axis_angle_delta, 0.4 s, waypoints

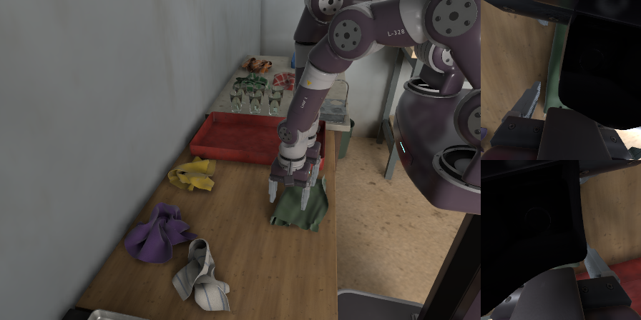R 368 -110 812, 1 0 -100, 99 -12 1, 78. L 385 5 813, 0 -1 -100, -99 12 0, 78. Base. Camera 319 734 1419, 22 -81 -55, -97 -26 -2

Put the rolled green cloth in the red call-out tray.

right position: 0.1 0.0 -0.3
left position: 0.0 0.1 -0.3
base: 0.0 0.0 0.0
